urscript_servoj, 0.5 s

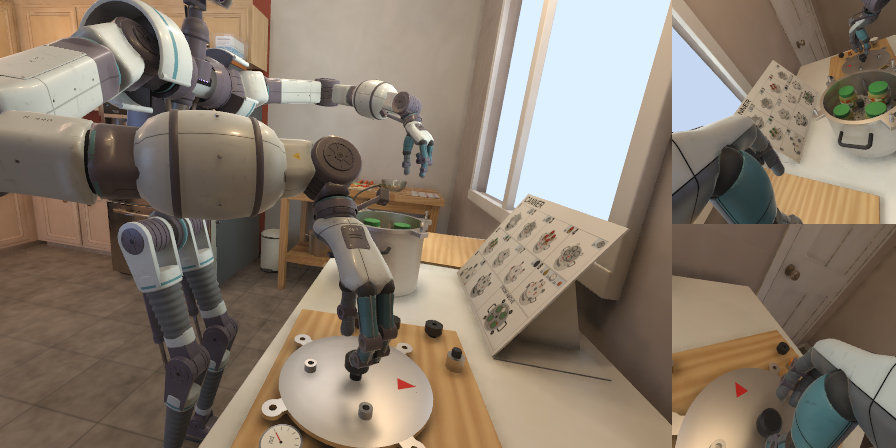R joints 40 63 -42 109 30 -93 93, 613 -487 952, -1 0 -100, 51 -86 0, 46, tips 22 25 153, 34 91 154, 9 91 154. L joints 116 59 -113 101 108 -45 -17, 690 253 1150, -1 0 -100, -62 78 0, 37, tips 21 -19 154, 21 -97 155, 9 -55 93. Torso joints 560. Base. Camera 646 -895 1213, -18 96 -24, 98 20 8
servoj([0.7057, 1.1048, -0.7403, 1.9060, 0.5168, -1.6277, 1.6262]) # right
rq_move(156) # right
set_thumb([0.022, 0.025, 0.153]) # right
set_index([0.034, 0.091, 0.154]) # right
set_middle([0.009, 0.091, 0.154]) # right
servoj([2.0271, 1.0335, -1.9753, 1.7591, 1.8882, -0.7811, -0.3042]) # left
rq_move(177) # left
set_thumb([0.021, -0.019, 0.154]) # left
set_index([0.021, -0.097, 0.155]) # left
set_middle([0.009, -0.055, 0.093]) # left
set_torso([0.560])
set_base([0.000, 0.000, 0.0000])

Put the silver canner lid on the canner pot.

servoj([0.6889, 1.0675, -0.7553, 1.8584, 0.4793, -1.6007, 1.6348]) # right
rq_move(158) # right
set_middle([0.009, 0.090, 0.154]) # right
servoj([2.0268, 1.0338, -1.9752, 1.7593, 1.8882, -0.7811, -0.3054]) # left
set_index([0.021, -0.096, 0.155]) # left
set_middle([0.009, -0.054, 0.093]) # left
